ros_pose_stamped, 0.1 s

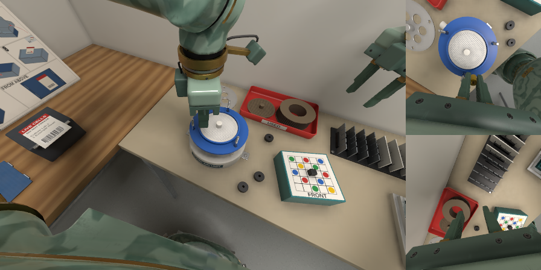R 585 -257 167, 1 1 -100, -84 -54 -1, 42. L 412 85 153, 1 0 -100, -94 -34 -1, 13. Base. Head 17 56. Camera 206 21 406, 54 17 -83, 30 -95 0
right_pose: {position: {x: 0.5847, y: -0.2574, z: 0.1666}, orientation: {x: -0.877, y: 0.481, z: 0.000, w: 0.006}}
right_gripper: {position: 0.0416}
left_pose: {position: {x: 0.4117, y: 0.0847, z: 0.1531}, orientation: {x: -0.819, y: 0.574, z: -0.004, w: 0.000}}
left_gripper: {position: 0.0131}
base: {forward: 0.0000, left: 0.0000, turn_left: 0.000}
head: {pan: 0.302, tilt: 0.972}

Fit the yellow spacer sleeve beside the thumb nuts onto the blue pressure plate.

right_pose: {position: {x: 0.5848, y: -0.2574, z: 0.1666}, orientation: {x: -0.877, y: 0.481, z: 0.000, w: 0.005}}
left_pose: {position: {x: 0.4263, y: 0.1141, z: 0.1645}, orientation: {x: -0.821, y: 0.570, z: -0.001, w: 0.003}}
left_gripper: {position: 0.0064}
base: {forward: 0.0000, left: 0.0001, turn_left: 0.000}
